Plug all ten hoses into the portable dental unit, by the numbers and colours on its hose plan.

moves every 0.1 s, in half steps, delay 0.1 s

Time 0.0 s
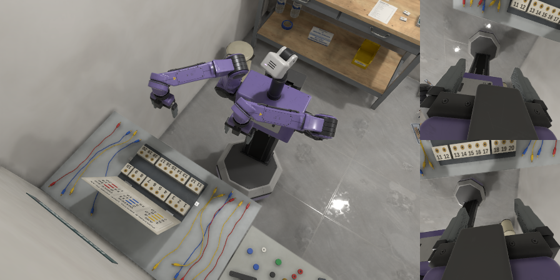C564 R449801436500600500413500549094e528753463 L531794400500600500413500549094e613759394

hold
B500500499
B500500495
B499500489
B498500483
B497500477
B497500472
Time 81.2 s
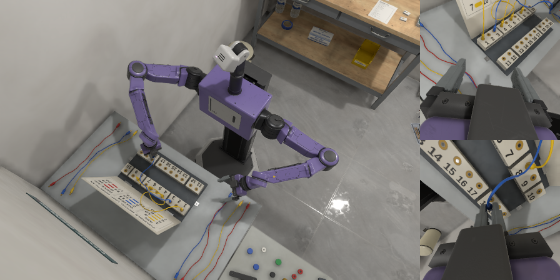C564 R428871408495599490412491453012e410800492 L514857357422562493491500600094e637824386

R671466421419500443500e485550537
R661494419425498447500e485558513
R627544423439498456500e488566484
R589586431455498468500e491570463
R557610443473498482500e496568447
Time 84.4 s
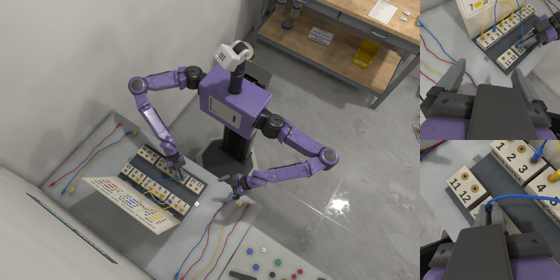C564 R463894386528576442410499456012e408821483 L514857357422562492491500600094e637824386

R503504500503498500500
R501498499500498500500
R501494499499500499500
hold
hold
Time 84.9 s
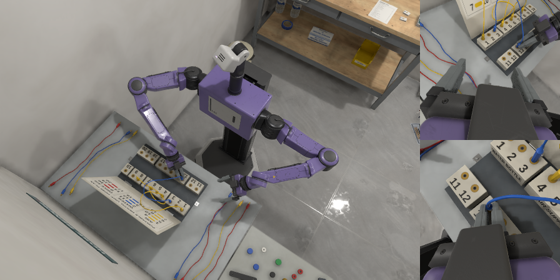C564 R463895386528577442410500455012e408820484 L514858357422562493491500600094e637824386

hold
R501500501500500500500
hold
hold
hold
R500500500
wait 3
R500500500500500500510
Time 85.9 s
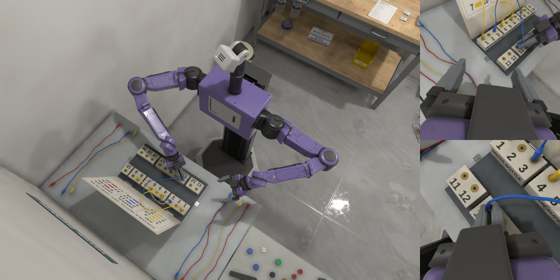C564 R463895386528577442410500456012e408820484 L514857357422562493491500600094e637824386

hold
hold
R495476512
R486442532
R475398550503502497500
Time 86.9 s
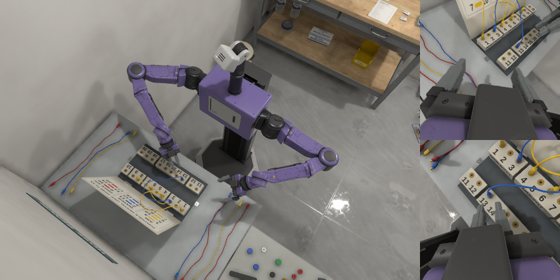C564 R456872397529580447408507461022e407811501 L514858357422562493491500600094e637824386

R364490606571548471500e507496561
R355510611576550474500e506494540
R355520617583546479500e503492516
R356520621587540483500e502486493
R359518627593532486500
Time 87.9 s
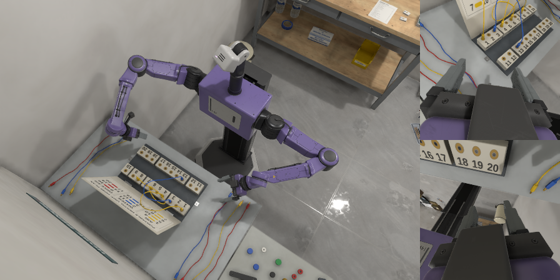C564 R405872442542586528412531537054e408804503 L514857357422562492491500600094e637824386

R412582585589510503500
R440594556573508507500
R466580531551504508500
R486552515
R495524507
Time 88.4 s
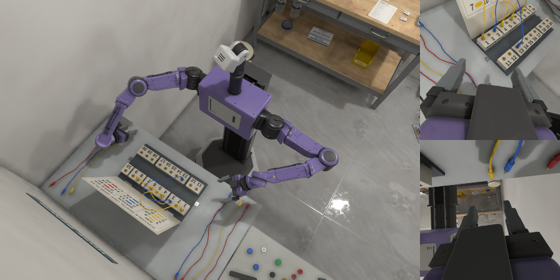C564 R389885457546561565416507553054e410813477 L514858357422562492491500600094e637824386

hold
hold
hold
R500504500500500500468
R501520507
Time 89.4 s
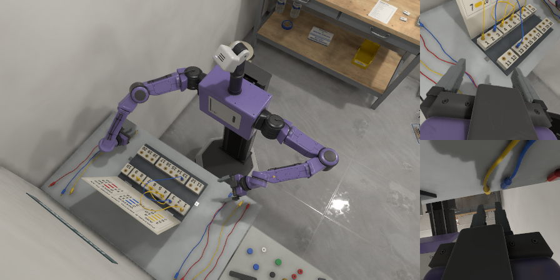C564 R388896460545556570416500554022e410820475 L514857357422562493491500600094e637824386

R501538501
R500524500
R500512500
R500506500500500500479
Re498508504
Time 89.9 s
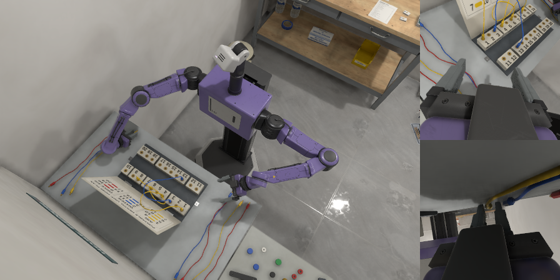C564 R389903461546556569416500555022e411825473 L514858357422562493491500600094e637824386

hold
hold
hold
hold
hold
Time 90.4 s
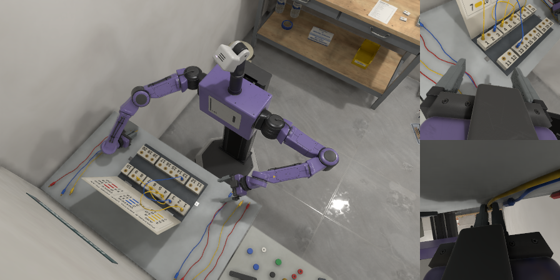C564 R389904461546556570416500555012e411826473 L514858357422562493491500600094e637824386

R501464499494500503500
R503422497486498502500
R507378496473494506500
R514352495459490508500e483376628
R523340493446486511500e493388660
R529336490436482512500e506416680
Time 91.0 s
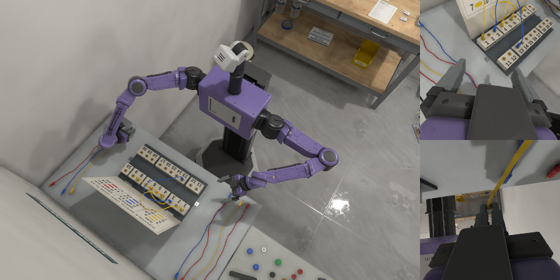C564 R389892460543562565415503553012e408811484 L514858357422562493491500600094e637824386

R532336488426476516500e517452686
R536338483421472520500e526490681
R541338479418472528500e531524669
R548338476418474534500e531550642
R557340468419484538500e525568609
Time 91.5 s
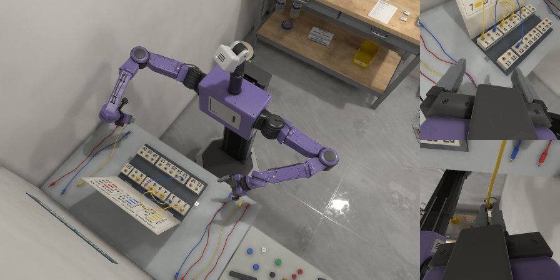C564 R395858458525592530407514534012e411802519 L514858357422562493491500600094e637824386

R566350457421496541500e520570579
R576378432426516537500
R580414406432528532500
R570466378444526521500
R554514354457516515500
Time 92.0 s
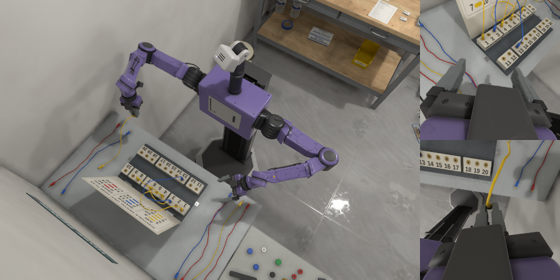C564 R408832448498598481404504529012e415812534 L514857357422562493491500600094e637824386

R535552342470504508500
R523576340478496506500
R514588342484490503500
R509594346487488504500
R506600349488486505500
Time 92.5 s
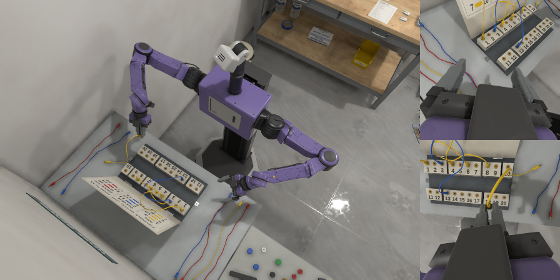C564 R415839419490592462406504533012e412802523 L514858357422562492491500600094e637824386

R506606352488486505500
R505614359487488506500
R503622368485488508500e494518379
R498634394484492509500e493540399
R496644418484494509500e493552417
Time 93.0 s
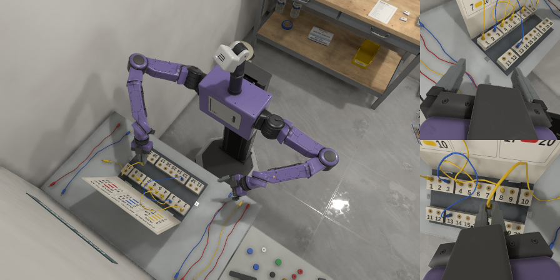C564 R416859391491589455403503525012e410797498 L514858357422562492491500600094e637824386

R494640443487496506500e495552435
R494624460491498505500e497550446
R496586477e499534463
hold
R499520496499500501500
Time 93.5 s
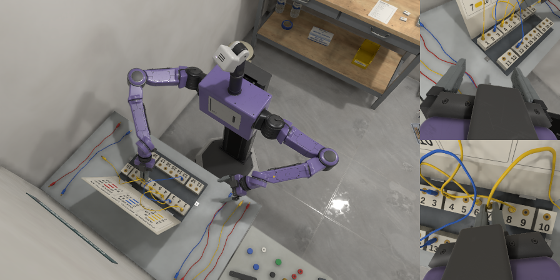C564 R415882379488585448402500522012e409806485 L514858357422562492491500600094e637824386

hold
hold
hold
hold
hold
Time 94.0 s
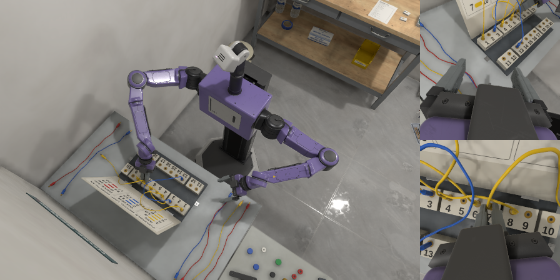C564 R415886378488584447402500522012e409807484 L514858357422562493491500600094e637824386

hold
hold
hold
hold
hold
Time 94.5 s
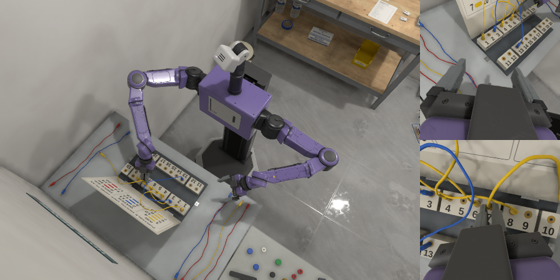C564 R415886378488584447402500522012e409807484 L514858357422562493491500600094e637824386

hold
hold
hold
R500510500
R499520501
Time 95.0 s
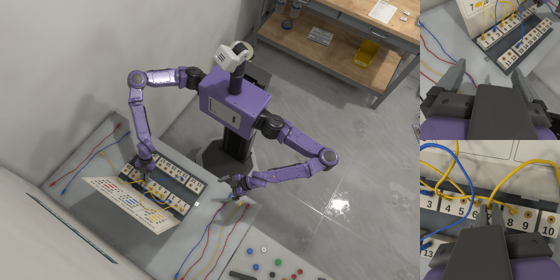C564 R415886378488584447402500522012e409807484 L514858357422562493491500600094e637824386

R499526501
R499528501
R500526500
R500524500
R500516500
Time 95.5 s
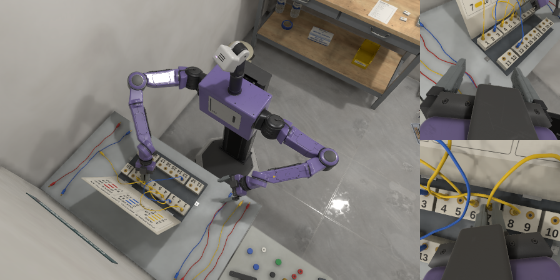C564 R415890378488584447402500522012e409809483 L514858357422562493491500600094e637824386

R500510500
hold
hold
hold
hold
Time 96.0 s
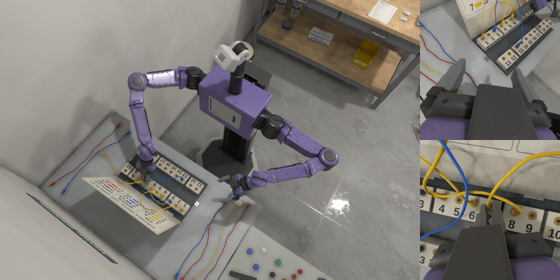C564 R415892378488584447402500522012e409810482 L514857357422562493491500600094e637824386

R500518503504500499500
R501530504506500497500
R500540506509500498500
R500546506
R500542506509500498500
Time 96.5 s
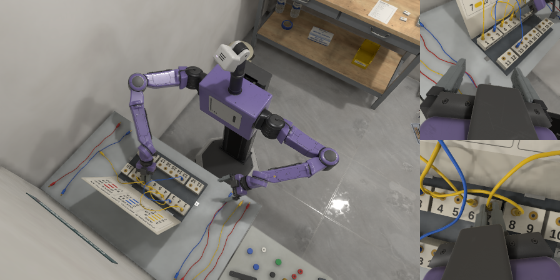C564 R415894378488584447402500522012e409810481 L514857357422562492491500600094e637824386

hold
hold
R500532506
R500518503506498497500
R501502501501498499500e498504504
R500496500e498500507
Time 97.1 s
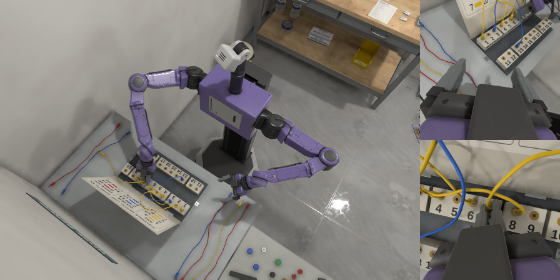C564 R415894378488584447403500522012e409810481 L515857357422562492491500600094e637824386

R501492499500500500510e498502504
hold
R503494500
hold
hold
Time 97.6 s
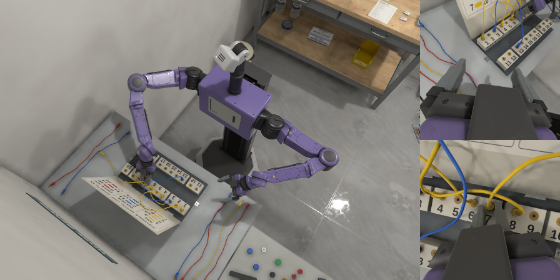C564 R415893378488584447402500522022e409811482 L514857357422562493491500600094e637824386

hold
hold
hold
R503464519
R508428536501498501500
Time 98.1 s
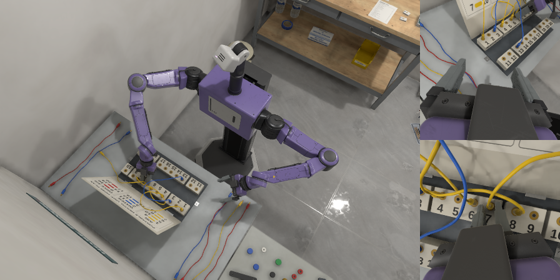C564 R415893378488584447402500522022e409811482 L514857357422562493491500600094e637824386

R510384553507496505500
R507364561514494509500e502442571
R475372571530484521500
R435402577546476534500
R391450582563466543500
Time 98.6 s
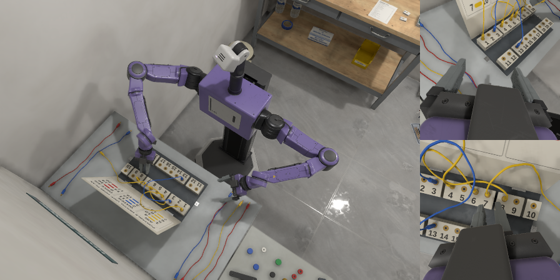C564 R416874387486586452402494519022e409802493 L514857357422562493491500600094e637824386

R361492585574460546533e509478483
R344518584583456544500e508494464
R334526585587456540500e505506449
R330524583587456534500e507508439
R328520584591458529500e508518434
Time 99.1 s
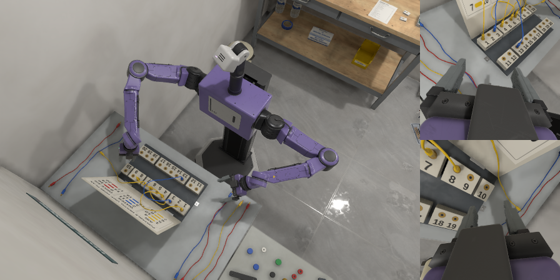C564 R391871403467594488407466484055e411797491 L514858357422562493491500600094e637824386

R330516583591458523500e508528428
R334520582594460518500e510544418
R350540573593462513500e513564407
R372566561590466510500e519590399
R411588542576472507500
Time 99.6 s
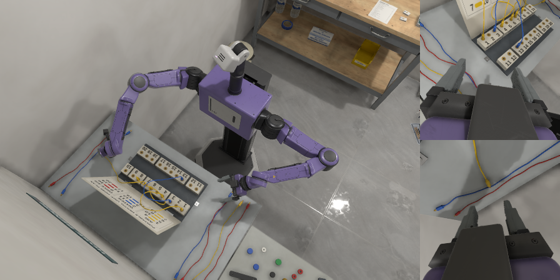C564 R359875419451582530423476441055e412803477 L514857357422562492491500600094e637824386

R446594527559480506500
R475572511537488502500
hold
R497516503507496502500
hold
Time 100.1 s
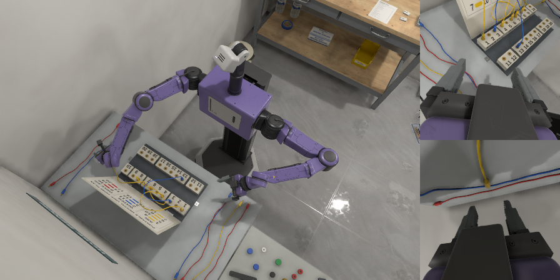C564 R347890424444565552432500427055e417820462 L514858357422562493491500600094e637824386

hold
hold
R493518504500500500467
R487536509
R482554513
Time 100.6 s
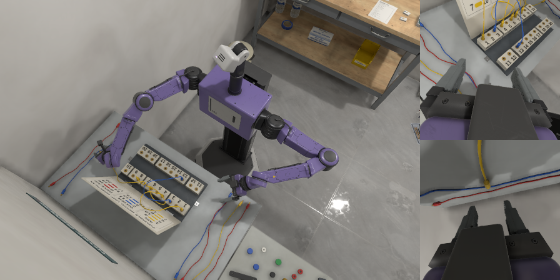C564 R347891425443564552433500426040e417820462 L514858357422562493491500600094e637824386

R482560513
R488556508
R494550505
R499536501
R500524500
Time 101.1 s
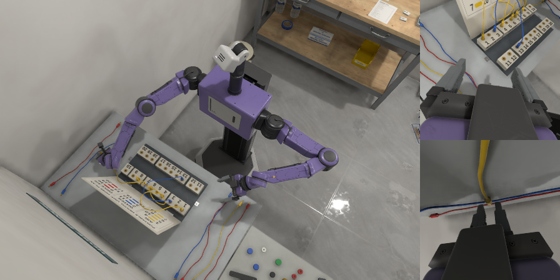C564 R344901427443564552433500426022e418828460 L514858357422562493491500600094e637824386

hold
R500506500500500500479
hold
hold
hold
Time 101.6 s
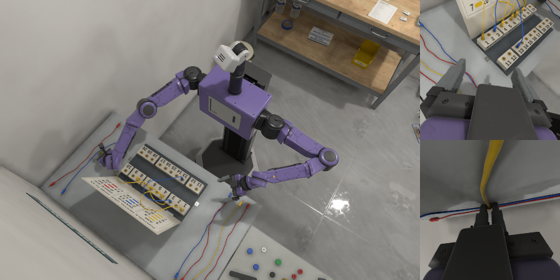C564 R344904427443564552433500426012e419831459 L514858357422562493491500600094e637824386

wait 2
R503464497493500495500
R507426493485502492500e465426542
R521388484468506483500e456388574
R537376475450508472500e455382594
R554386465435510461500e459398607
R565402455427512455500e467424616
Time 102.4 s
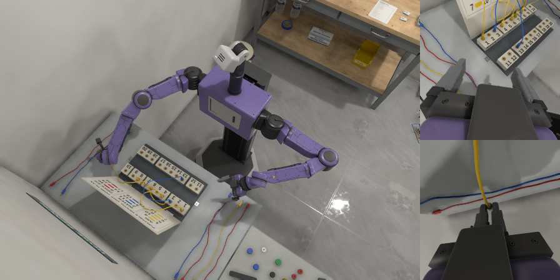C564 R346891425449574544431495428012e414818467 L514858357422562493491500600094e637824386

R572422451423514451500
R575432452421516448500
R579438453422518446500
R583438455421518445500
R589438458424520442500
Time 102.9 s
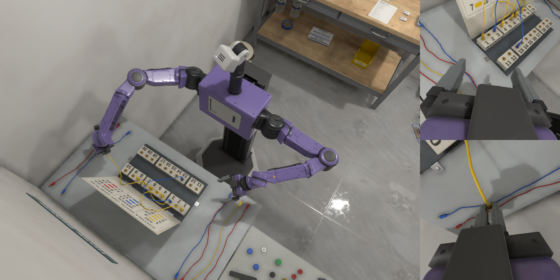C564 R359875416478598503422484440012e408807488 L514858357422562493491500600094e637824386

R591442461425520441500
R593462457428522438500
R589492452432520440500
R571544450447516451500e495558539
R548588449462510464500
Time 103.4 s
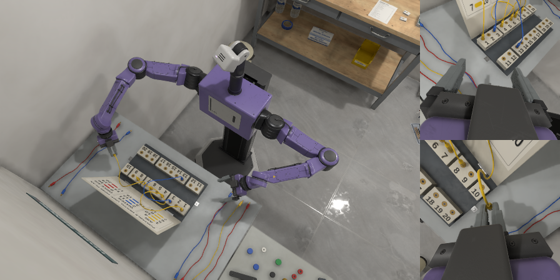C564 R377866408512589457410492458012e407810507 L514857357422562493491500600094e637824386

R529612452478506479500
R519610459
R513580472
R506546486499502499500
hold
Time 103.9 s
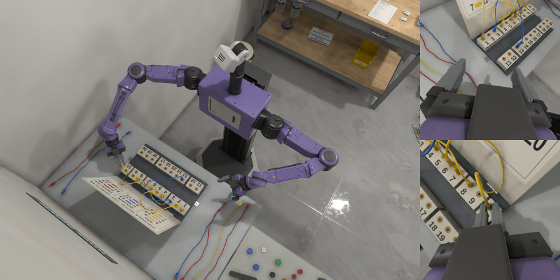C564 R384882399523578442407500462012e406819504 L514858357422562493491500600094e637824386

R500506500
hold
hold
R500514500
R500524500
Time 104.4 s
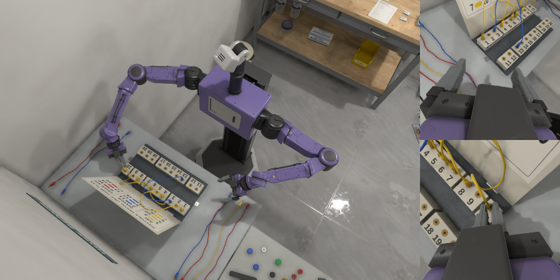C564 R384886398523578442407500463012e406820504 L514858357422562493491500600094e637824386

R499530501
R499530501
R499528501
R500524500
R500516500
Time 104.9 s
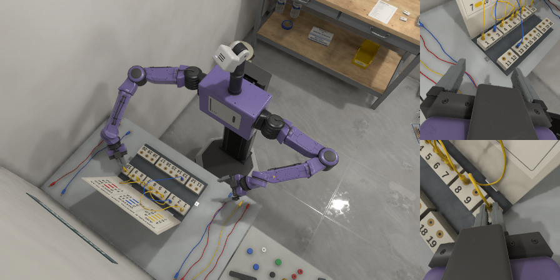C564 R384891398523578442407500463012e406822502 L514858357422562493491500600094e637824386

hold
hold
R500510500
hold
hold
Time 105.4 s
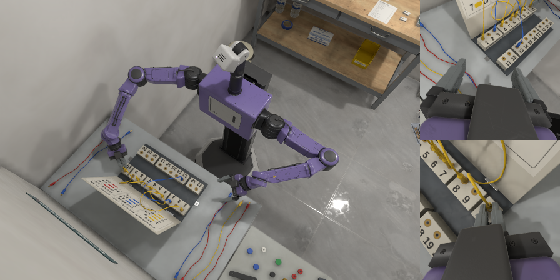C564 R384892398523577441407500463012e406822502 L514858357422562493491500600094e637824386

R501520501504500502500
R504534504
R505544506507500502500
R505548506510498502500
R504546507
hold
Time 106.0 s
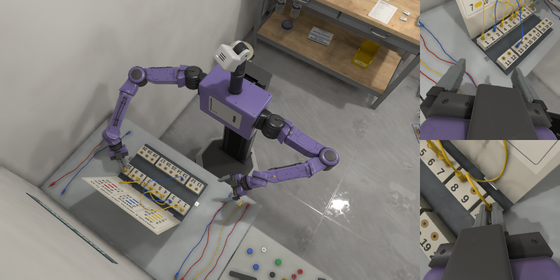C564 R384894398522578441407498464012e406823502 L514857357422562492491500600094e637824386

hold
R504534504
R503520503506498497500
R501504501503498497500
R501498499500498497500
